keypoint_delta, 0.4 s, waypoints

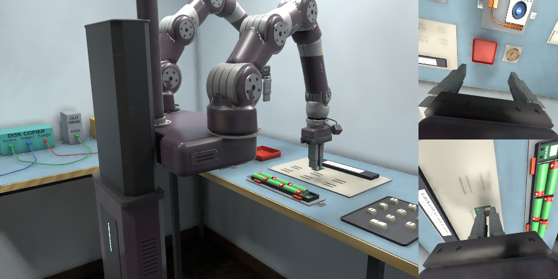R 337 376 1145, 1 100 1, -82 1 -57, 11. L 186 195 1453, 0 100 0, -56 0 83, 94. Base. Camera 431, -1 24 97, 100 3 0

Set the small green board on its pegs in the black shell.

R455503393494500497502499502 L500500500500500500500500500 B500500500
